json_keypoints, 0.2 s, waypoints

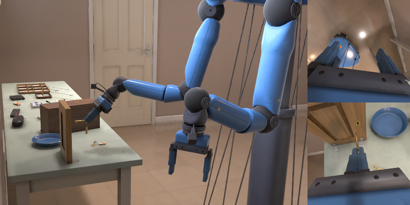R 567 -446 146, 71 -1 -71, -2 -100 -1, 3. L 438 286 161, 8 0 -100, 74 -67 6, 94. Base. Camera 956 1204 615, -39 -89 -22, -92 39 2
{"right": {"points": [482.4, -444.6, 230.7, 567.6, -434.3, 146.0, 567.2, -457.2, 145.9]}, "left": {"points": [428.2, 285.8, 280.8, 480.2, 248.2, 164.5, 395.8, 324.6, 157.9]}, "base": [0.0, 0.0, 0.000]}

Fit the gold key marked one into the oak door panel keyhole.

{"right": {"points": [495.4, -450.7, 217.4, 583.4, -441.4, 135.7, 583.2, -461.6, 135.6]}, "left": {"points": [428.1, 285.7, 281.0, 480.1, 248.2, 164.7, 395.7, 324.5, 158.2]}, "base": [-0.6, 0.0, 0.000]}
